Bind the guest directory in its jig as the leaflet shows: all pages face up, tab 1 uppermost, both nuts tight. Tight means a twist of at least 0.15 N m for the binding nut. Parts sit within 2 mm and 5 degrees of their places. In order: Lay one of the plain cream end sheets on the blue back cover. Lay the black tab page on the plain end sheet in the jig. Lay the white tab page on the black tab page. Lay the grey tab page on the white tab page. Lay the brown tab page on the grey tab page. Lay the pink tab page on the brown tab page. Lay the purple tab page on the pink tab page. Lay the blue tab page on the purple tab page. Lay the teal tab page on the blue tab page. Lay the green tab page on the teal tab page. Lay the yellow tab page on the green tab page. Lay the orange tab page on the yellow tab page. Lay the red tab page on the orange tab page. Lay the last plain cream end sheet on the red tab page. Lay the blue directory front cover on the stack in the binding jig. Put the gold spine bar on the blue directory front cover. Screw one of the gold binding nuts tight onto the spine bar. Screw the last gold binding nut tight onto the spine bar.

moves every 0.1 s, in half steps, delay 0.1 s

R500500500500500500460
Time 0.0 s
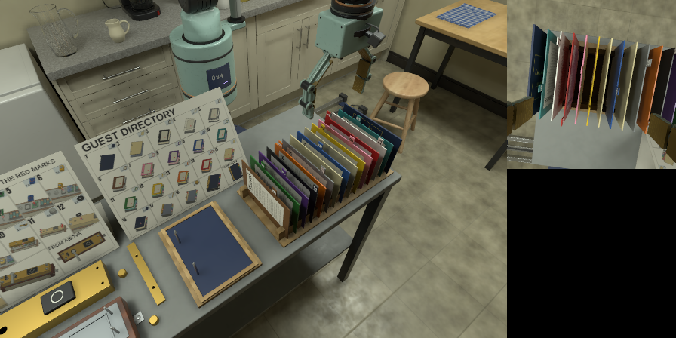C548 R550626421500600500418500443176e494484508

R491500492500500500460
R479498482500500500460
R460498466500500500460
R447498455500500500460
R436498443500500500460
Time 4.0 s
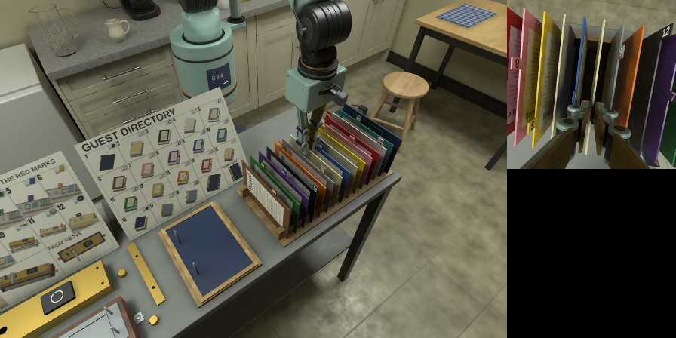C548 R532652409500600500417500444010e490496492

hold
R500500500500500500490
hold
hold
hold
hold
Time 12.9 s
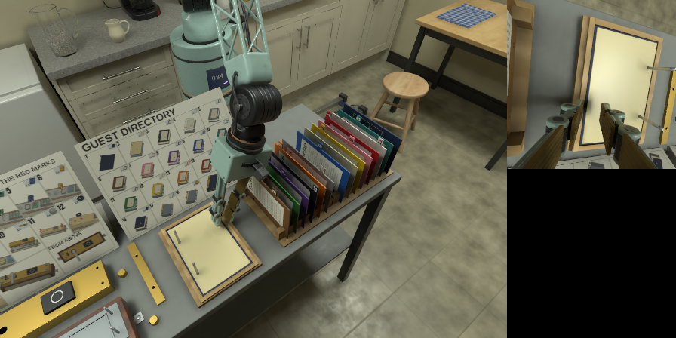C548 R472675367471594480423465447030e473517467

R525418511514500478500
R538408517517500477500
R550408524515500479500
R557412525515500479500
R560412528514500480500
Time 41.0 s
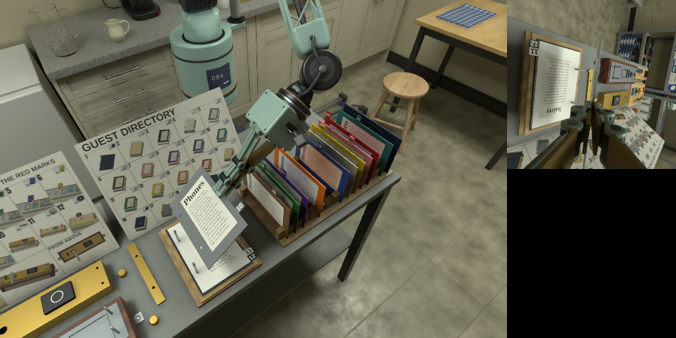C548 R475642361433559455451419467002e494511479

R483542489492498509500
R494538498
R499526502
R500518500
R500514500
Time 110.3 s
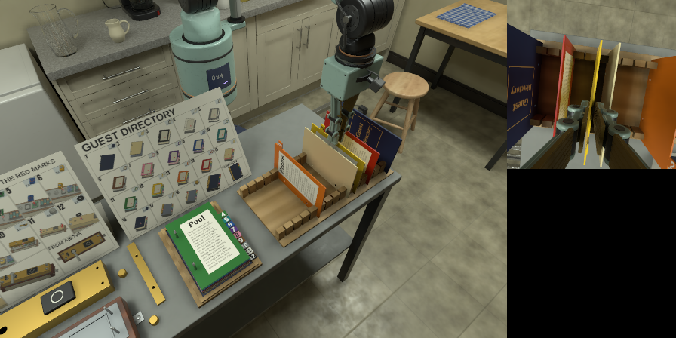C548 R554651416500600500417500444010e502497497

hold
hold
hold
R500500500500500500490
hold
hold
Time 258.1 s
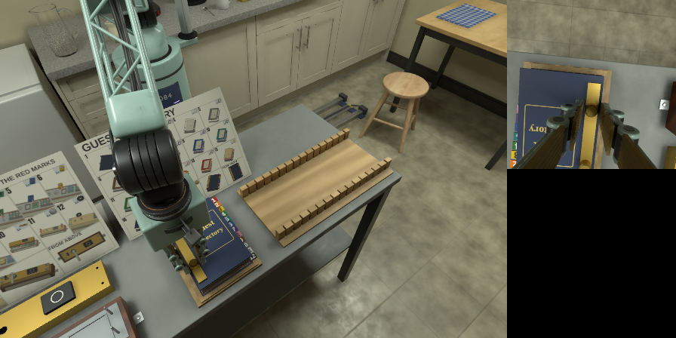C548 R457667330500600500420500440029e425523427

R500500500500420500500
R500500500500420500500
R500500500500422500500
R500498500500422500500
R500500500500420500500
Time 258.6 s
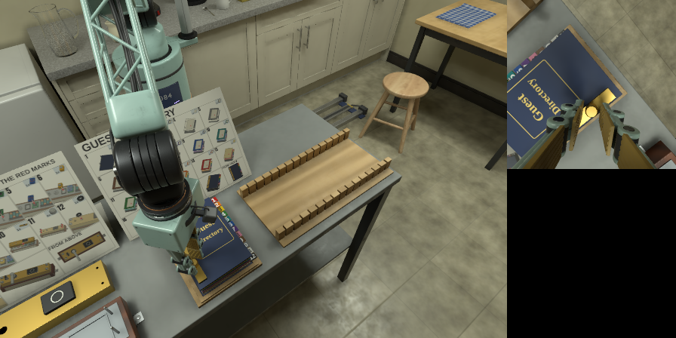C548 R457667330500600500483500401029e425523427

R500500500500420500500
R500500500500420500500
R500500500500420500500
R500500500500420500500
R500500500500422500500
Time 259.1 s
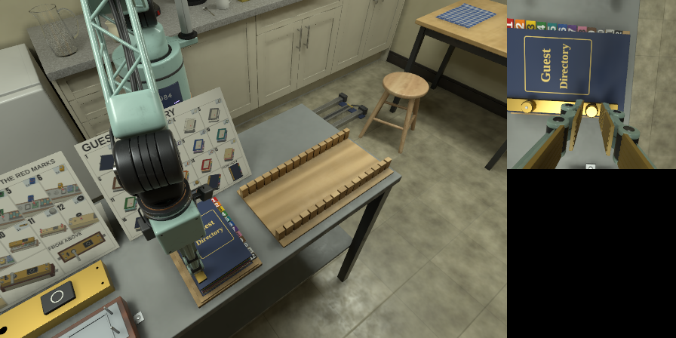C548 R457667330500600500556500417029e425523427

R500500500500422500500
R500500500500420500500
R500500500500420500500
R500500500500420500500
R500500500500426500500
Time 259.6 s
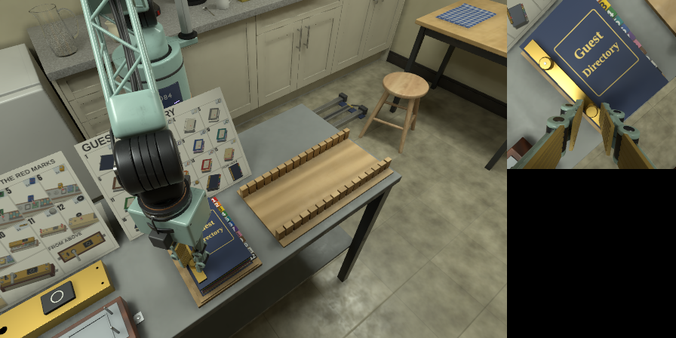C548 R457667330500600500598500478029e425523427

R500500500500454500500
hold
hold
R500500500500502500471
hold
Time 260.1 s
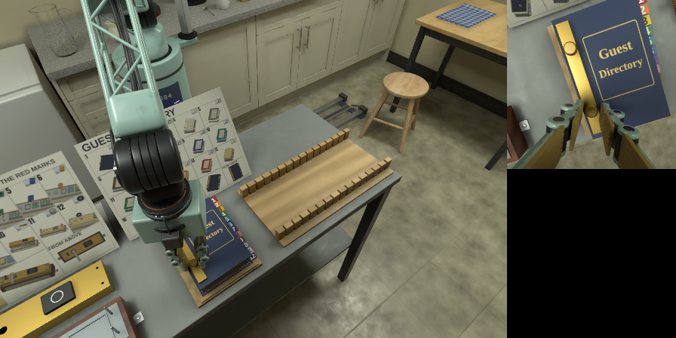C548 R457667330500600500599500514029e425523427

hold
hold
hold
hold
R500500500500504500500
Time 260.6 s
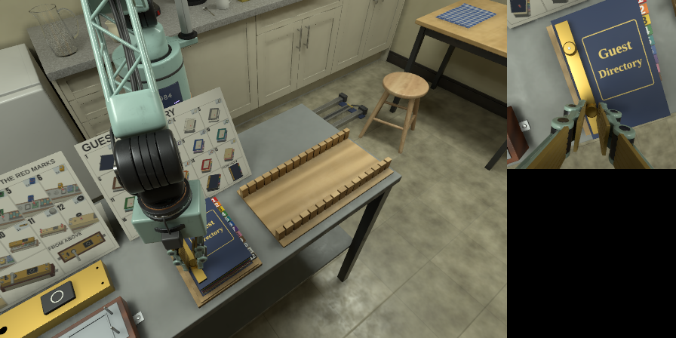C548 R457667330500600500599500513020e425523427

R500500500500532500500
R500500500500564500500
R500500500500578500500
R500500500500580500500
R500500500500580500500
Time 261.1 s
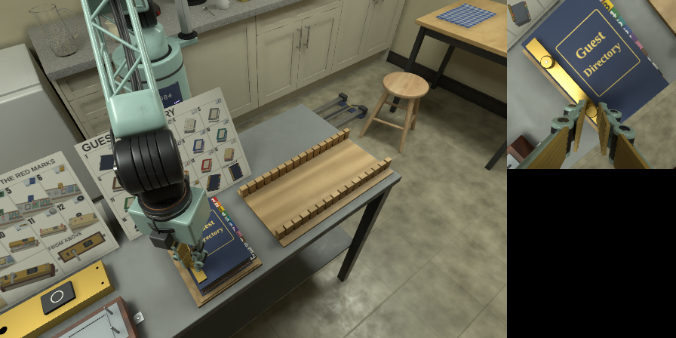C548 R457667330500600500594500467020e425523427

R500500500500580500500
R500500500500580500500
R500500500500580500500
R500500500500580500500
R500500500500580500500
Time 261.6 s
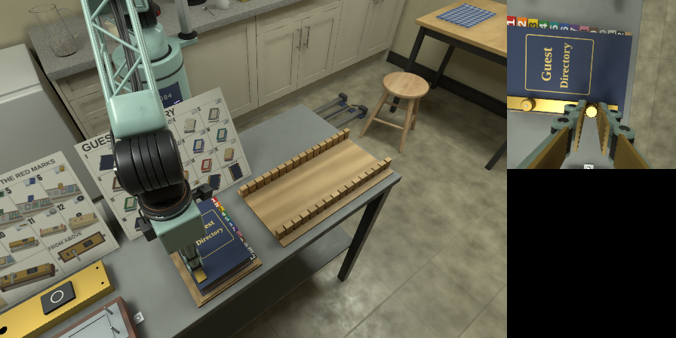C548 R457667330500600500552500415020e425523427

R500500500500580500500
R500500500500580500500
R500500500500578500500
R500500500500580500500
R500500500500580500500
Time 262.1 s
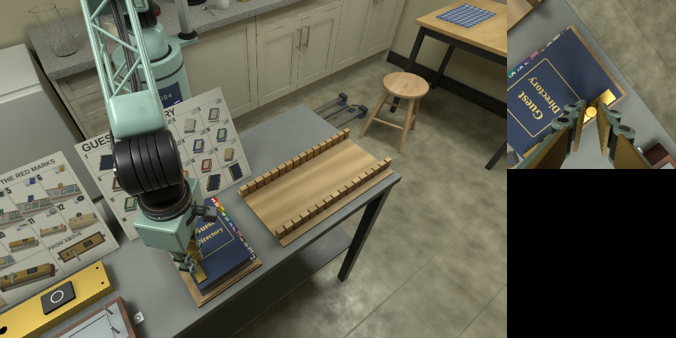C548 R457667330500600500472500404020e425523426

R500500500500578500500
R500500500500580500500
R500500500500580500500
R500500500500580500500
R500500500500580500500
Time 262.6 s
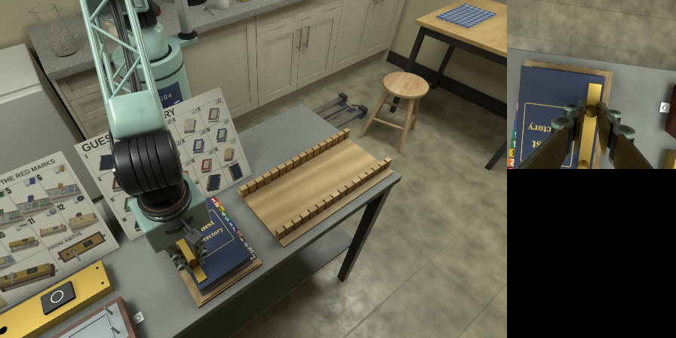C548 R457667330500600500414500450020e425523426

R500500500500580500500
R500500500500578500500
R500500500500580500500
R500500500500580500500
R500500500500580500500
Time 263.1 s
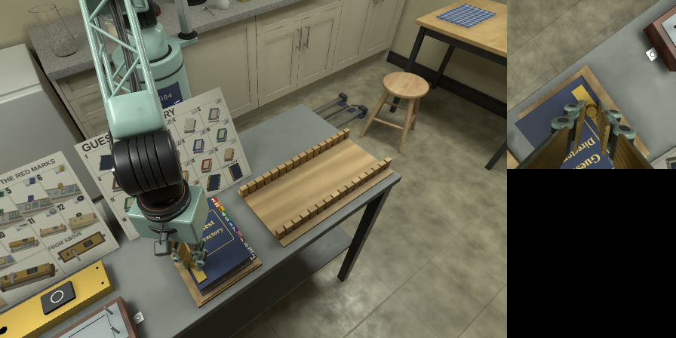C548 R457667330500600500401500516020e425523426

R500500500500580500500
R500500500500580500500
R500500500500580500500
R500500500500580500500
R500500500500580500500
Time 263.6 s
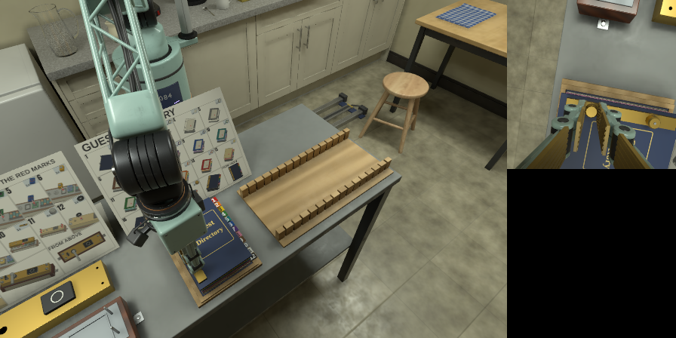C548 R457667330500600500446500584020e425523427

R500500500500578500500
R500500500500578500500
R500500500500580500500
R500500500500580500500
R500500500500580500500
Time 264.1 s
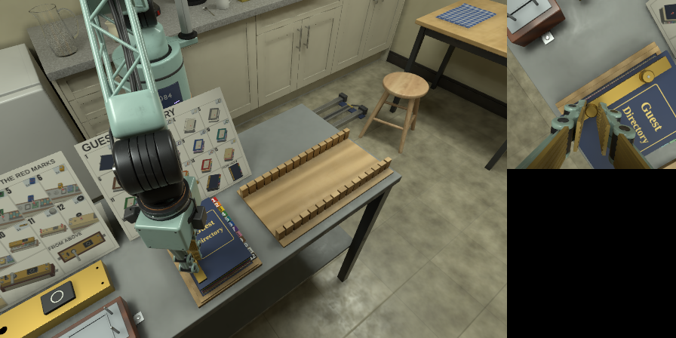C548 R457667330500600500518500598020e425523427

R500500500500580500500
R500500500500580500500
R500500500500580500500
R500500500500574500500
R500500500500546500500
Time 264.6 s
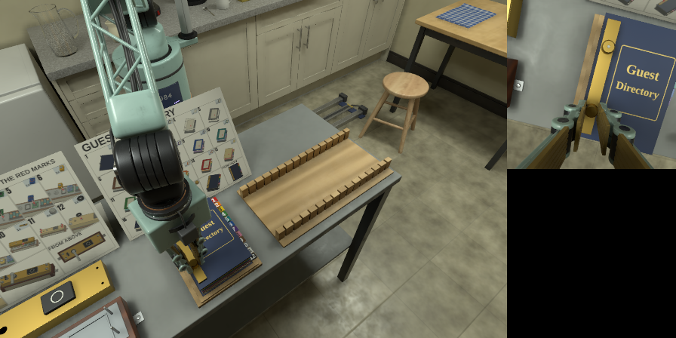C548 R457667330500600500576500565020e425523427

R500500500500516500500
hold
hold
R500500500500500500514
R500500500500500500509
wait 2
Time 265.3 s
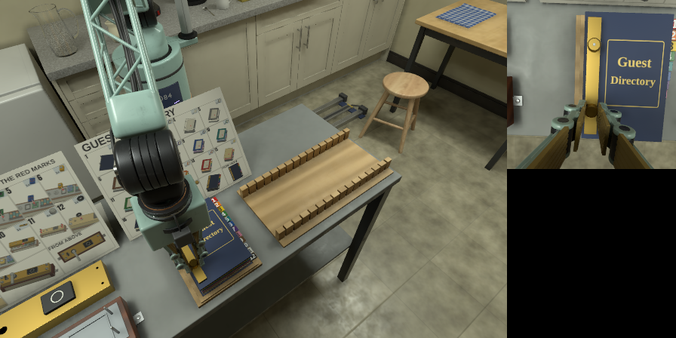C548 R457667330500600500588500548021e425523427

R500500500500494500500
R500500500500466500500
R500500500500436500500
R500500500500422500500
R500500500500420500500
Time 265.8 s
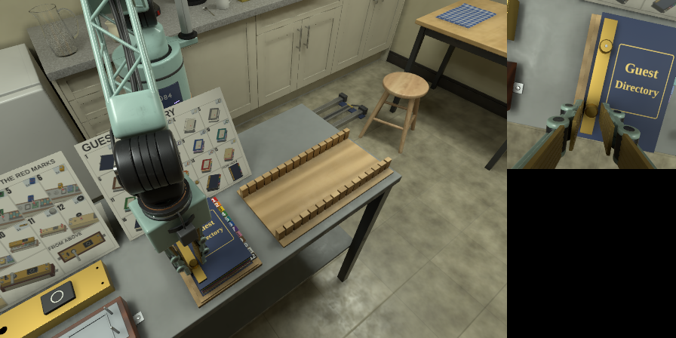C548 R457667330500600500573500568029e425523427

R500500500500420500500
R500500500500420500500
R500500500500420500500
R500500500500420500500
R500500500502422501500
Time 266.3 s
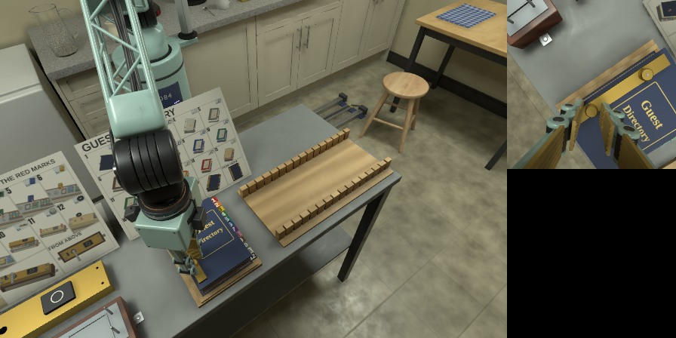C548 R457667330500600500506500600029e425523427

R500500500502422501500
R500500500500420500500
R500500500500420500500
R500500500500420500500
R501500498500420500500
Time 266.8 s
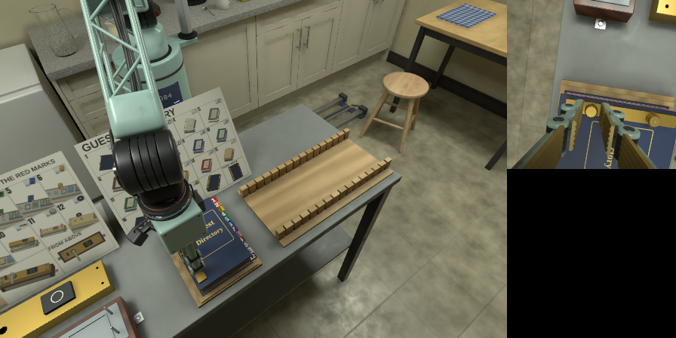C548 R457667330500600500436500576029e425523427

R500498500500420500500
R500500500500422500500
R500502500500422500500
R500500500500420500500
R500500500500420500500
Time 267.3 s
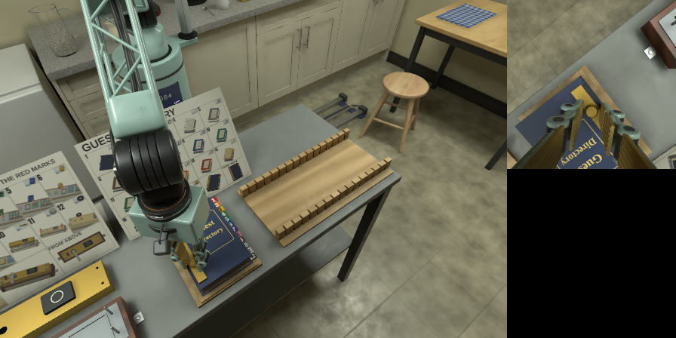C548 R457667330500600500401500511029e425523427

R500500500500422500500
R500500500500420500500
R500500500500420500500
R500500500500420500500
R500500500500422500500
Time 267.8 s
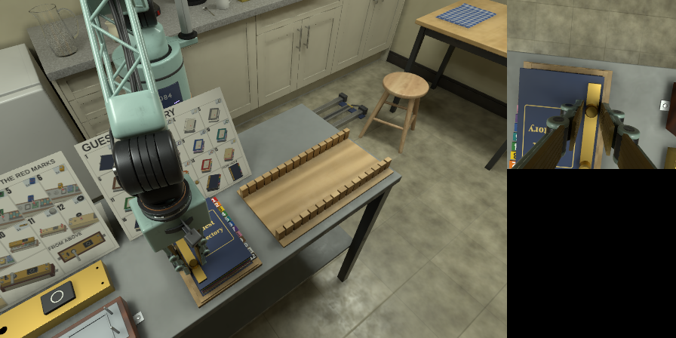C548 R457667330500600500420500440029e425523427

R500500500500420500500
R500500500500420500500
R500500500500420500500
R500500500500422500500
R500500500500422500500
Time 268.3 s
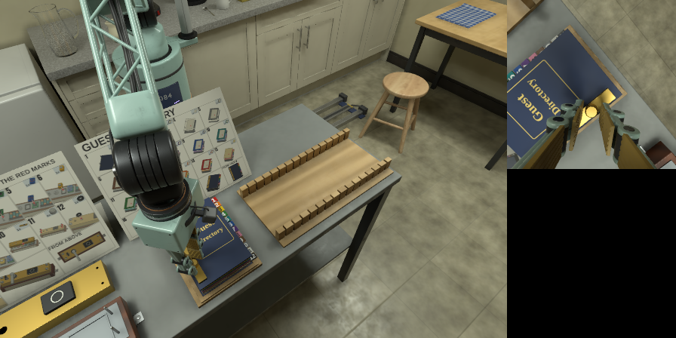C548 R457667330500600500484500401029e425523427

R500500500500420500500
R500500500500420500500
R500500500500422500500
R500500500500420500500
R500500500500420500500
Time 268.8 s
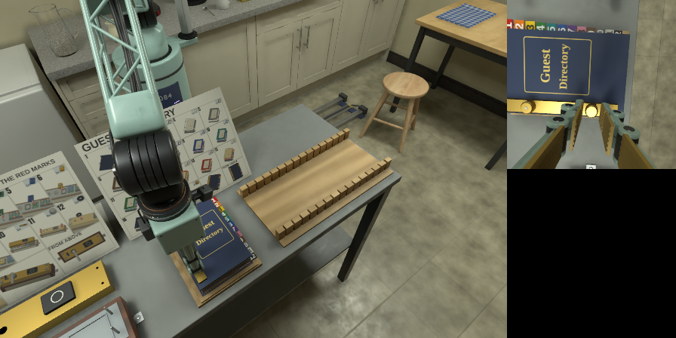C548 R457667330500600500555500417029e425523427

R500500500500420500500
R500500500500420500500
R500500500500420500500
R500500500500420500500
R500500500500428500500
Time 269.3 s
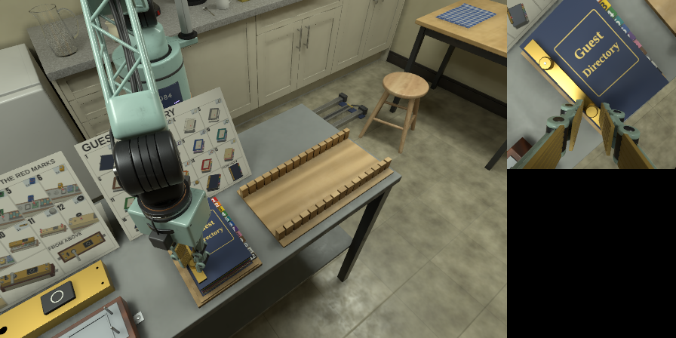C548 R457667330500600500598500479029e425523427

R500500500500456500500
R500500500500484500500
hold
R500500500500502500471
hold
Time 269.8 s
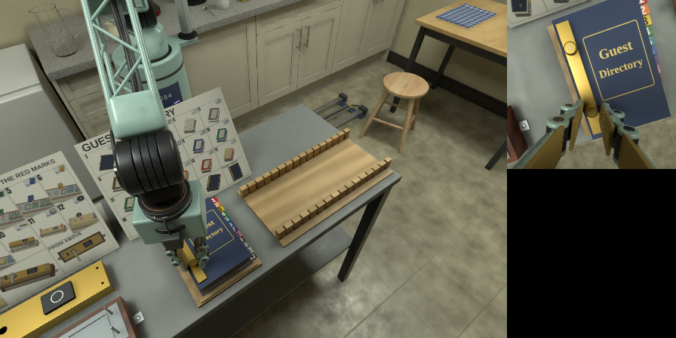C548 R457667330500600500599500514029e425523427

hold
hold
hold
hold
R500500500498504499500
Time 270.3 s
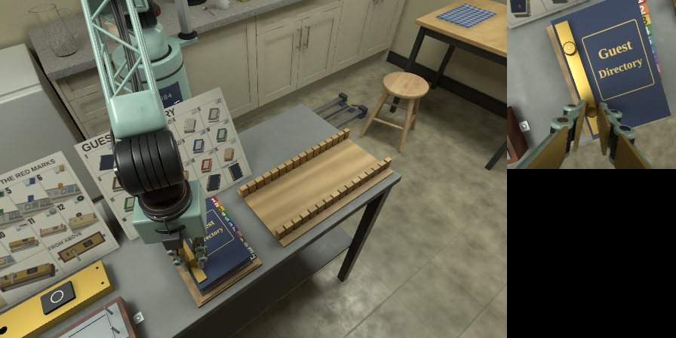C548 R457667330500600500599500513021e425523427

R500500500498532499500
R500500500500564500500
R500500500501578498500
R500500500501580498500
R500500500500580500500
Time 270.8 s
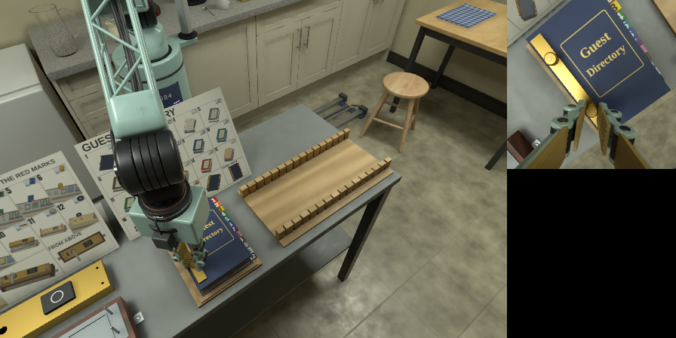C548 R457667330500600500597500474020e425523427

R500500500500580500500
R500500500500580500500
R500500500500580500500
R500500500500580500500
R500500500500578500500
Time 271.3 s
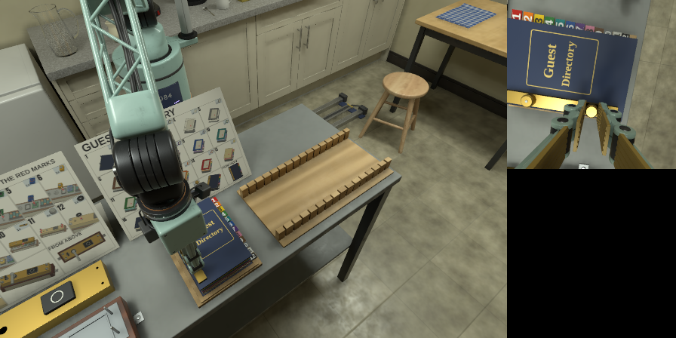C548 R457667330500600500552500414020e425523427

R500500500500578500500
R500500500500580500500
R500500500500580500500
R500500500500580500500
R500500500500580500500
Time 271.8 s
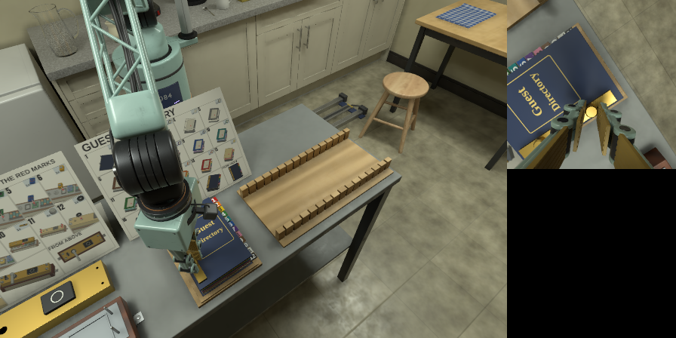C548 R457667330500600500479500402020e425523427

R500500500500580500500
R500500500500580500500
R500500500500578500500
R500500500500578500500
R500500500500580500500
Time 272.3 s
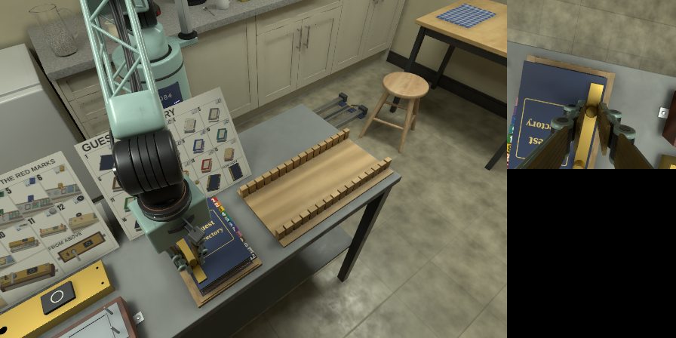C548 R457667330500600500418500443020e425523427

R500500500500580500500
R500500500500580500500
R500500500500580500500
R500500500500578500500
R500500500500580500500
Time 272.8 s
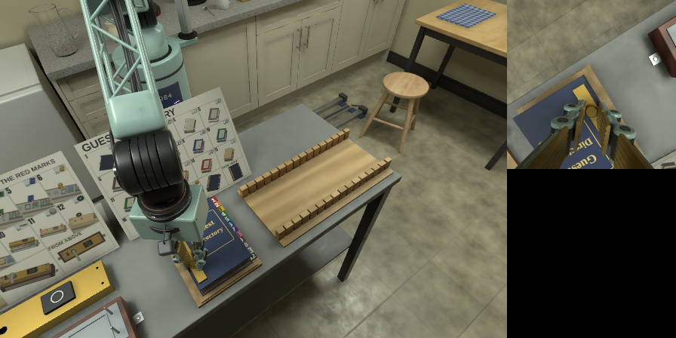C548 R457667330500600500400500509020e425523427

R500500500500580500500
R500500500500580500500
R500500500500580500500
R500500500500580500500
R500500500500578500500
